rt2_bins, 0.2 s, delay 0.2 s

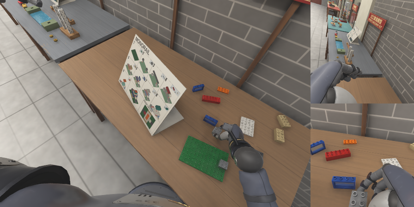R 441 -195 74, 33 43 -84, 79 -61 0, 14, tips 13 27 124, 20 66 126, 7 45 62, -10 43 56, -22 41 51. L 420 369 560, 73 -39 -56, -52 -85 -8, 96, tips 15 12 123, 21 -106 124, 4 -106 125, -13 -107 122, -28 -104 102. Base. Head 13 55. Camera 120 16 680, 55 12 -82, 22 -98 0

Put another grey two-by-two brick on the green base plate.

0 108 157 124 136 124 153 255 127 120 132 127 135 133 128 128 128 128 128 128 128 128 128 128 128 128 128 128 128 0 128 128 128 128 128 128 128 128 128 128 128 128 128 128 128 128 128 128 128 128
